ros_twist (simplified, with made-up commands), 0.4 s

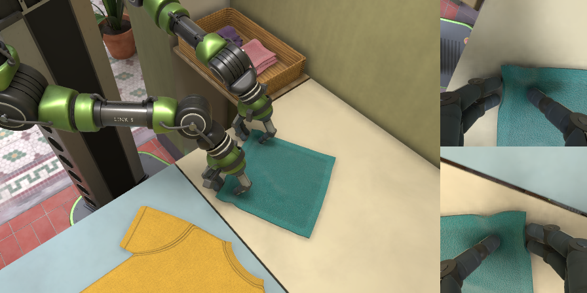R 448 -23 17, 3 1 -100, -99 -12 -3, 32, tips 0 -26 145, 12 24 146, -12 24 146. L 423 152 18, 3 0 -100, 99 12 3, 31, tips 0 25 145, 12 -23 147, -12 -23 147. Base. Camera 683 -412 776, -33 51 -79, 84 54 0

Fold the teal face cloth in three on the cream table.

right_twist: {linear: {x: 0.015, y: 0.001, z: -0.002}, angular: {x: 0.00, y: 0.00, z: 0.00}}
right_gripper: {position: 0.021}
right_thumb: {thumb_x: 0.000, thumb_y: 0.010, thumb_z: 0.001}
right_index: {index_x: 0.000, index_y: -0.007, index_z: 0.000}
right_middle: {middle_x: 0.000, middle_y: -0.009, middle_z: 0.000}
left_twist: {linear: {x: 0.013, y: 0.002, z: 0.000}, angular: {x: 0.00, y: 0.00, z: 0.00}}
left_gripper: {position: 0.018}
left_thumb: {thumb_x: 0.000, thumb_y: -0.010, thumb_z: 0.000}
left_index: {index_x: 0.000, index_y: 0.013, index_z: 0.000}
left_middle: {middle_x: 0.000, middle_y: 0.013, middle_z: 0.000}
cmd_vel: {linear: {x: 0.000, y: 0.000}, angular: {z: 0.000}}
